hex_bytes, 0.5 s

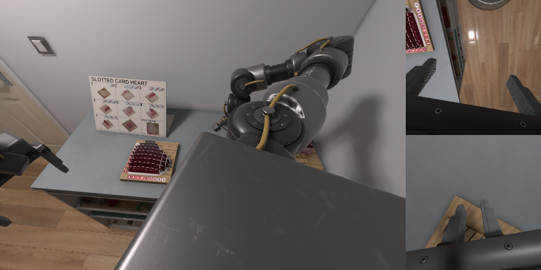R 124 585 469, 0 100 0, -64 0 76, 24. L -345 337 140, 0 100 0, -41 0 -91, 110. Base. Head -66 49. Camera 731, 0 75 66, 100 0 0

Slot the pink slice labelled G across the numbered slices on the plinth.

2204758027FD7F2CF0C83800800800800800800000800800800800800
